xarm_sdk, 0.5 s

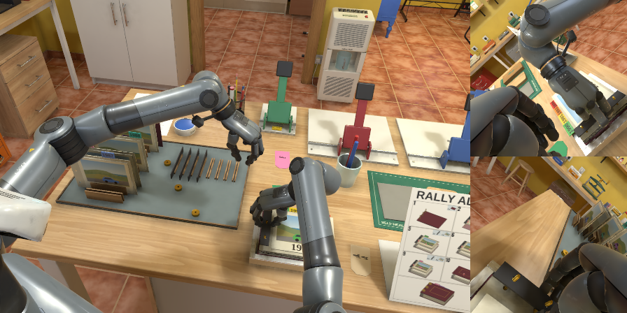R 616 -104 80, 3 8 -100, -35 93 7, 20, tips 16 30 124, 25 66 124, 6 66 125, -14 42 56. L 666 6 229, 1 0 -100, -28 96 0, 12, tips 17 -33 123, 25 -61 124, 6 -61 124, -13 -40 67. Base. Camera 12 -329 870, 66 37 -65, 50 -86 3
right.set_servo_cartesian([615.9, -104.2, 79.8, 176.1, 3.2, -159.5])
right.set_gripper_position(174)
right.move_thumb(16.4, 29.6, 123.8)
right.move_index(25.2, 65.6, 124.1)
right.move_middle(5.6, 66.0, 124.9)
right.move_ring(-13.5, 42.4, 56.2)
left.set_servo_cartesian([666.3, 6.5, 228.9, -179.9, 0.9, -164.0])
left.set_gripper_position(107)
left.move_thumb(16.6, -32.5, 123.4)
left.move_index(24.8, -61.1, 124.5)
left.move_middle(5.6, -61.1, 124.2)
left.move_ring(-13.1, -40.1, 66.6)
base.move(0.0, 0.0, 0.0)

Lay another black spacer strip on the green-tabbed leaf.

right.set_servo_cartesian([615.8, -103.0, 67.4, 176.2, 3.1, -159.6])
right.set_gripper_position(198)
right.move_thumb(16.1, 27.9, 123.5)
right.move_index(24.9, 67.6, 124.4)
right.move_middle(5.6, 68.0, 125.2)
right.move_ring(-13.5, 42.4, 57.2)
left.set_servo_cartesian([635.5, 118.1, 236.6, -167.7, -4.9, -149.8])
left.set_gripper_position(108)
left.move_thumb(16.7, -32.5, 123.4)
left.move_index(24.6, -61.1, 124.5)
left.move_middle(5.6, -61.4, 124.3)
left.move_ring(-13.1, -40.0, 66.7)
